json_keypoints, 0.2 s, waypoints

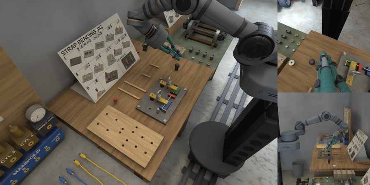R 441 8 146, -69 -24 -69, -66 59 46, 10. Base. Camera 355 756 741, 25 -58 -77, -93 -37 -2
{"arm": {"points": [523.9, 36.6, 228.0, 451.2, -0.7, 139.0, 431.4, 17.0, 152.7]}, "base": [0.0, 0.0, 0.000]}

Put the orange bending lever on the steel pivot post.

{"arm": {"points": [565.2, 5.9, 230.1, 509.1, -24.9, 127.8, 487.7, -14.8, 139.9]}}
